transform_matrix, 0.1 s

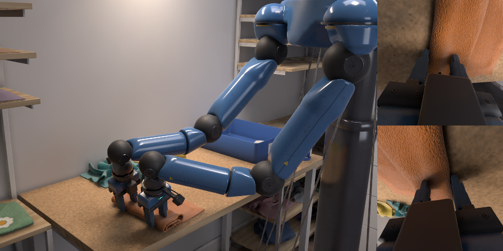R 610 -129 25, -11 -35 -93, 82 50 -28, 43. L 531 -6 25, -10 -35 -93, -82 -49 28, 43. Base. Camera 702 1081 615, -23 -94 -26, -97 24 1
right matrix: -0.565 0.818 -0.107 0.610 0.791 0.500 -0.354 -0.129 -0.236 -0.284 -0.929 0.025; gripper: 0.043
left matrix: 0.557 -0.824 -0.104 0.531 -0.795 -0.493 -0.354 -0.006 0.240 0.280 -0.929 0.025; gripper: 0.043
base: 0.000 0.000 0.000

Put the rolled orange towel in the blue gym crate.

right matrix: -0.560 0.820 -0.118 0.608 0.796 0.493 -0.352 -0.130 -0.230 -0.291 -0.929 0.024; gripper: 0.037
left matrix: 0.559 -0.821 -0.112 0.530 -0.795 -0.493 -0.353 -0.007 0.235 0.287 -0.929 0.024; gripper: 0.038
